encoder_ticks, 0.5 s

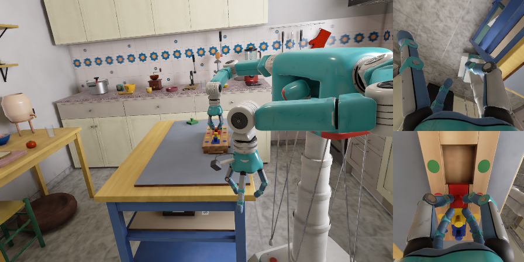R joints 46 80 -58 123 79 -79 -60, 355 -356 85, 0 -1 -100, -41 91 -1, 25, tips 0 -21 122, 19 0 122, 0 18 121, -19 0 122. L joints 69 63 -68 94 -93 85 9, 490 317 130, 0 1 -100, 81 -58 -1, 38, tips 0 25 123, 92 0 112, 0 -26 123, -96 0 109. Torso joints 518. Base. Camera 728 839 518, -20 -92 -34, -97 24 -9
2571,2958,1385,3451,2948,1149,1364,25,0,-21,122,19,0,122,0,18,121,-19,0,122,2830,2764,1270,3116,995,3012,2152,38,0,25,123,92,0,112,0,-26,123,-96,0,109,518,0,0,2048

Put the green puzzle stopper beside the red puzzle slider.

2536,3078,1425,3349,3048,1193,1282,38,0,-26,123,26,0,122,0,25,122,-25,0,123,2830,2763,1270,3116,995,3011,2152,38,0,25,123,96,0,108,0,-26,123,-96,0,109,518,0,0,2048
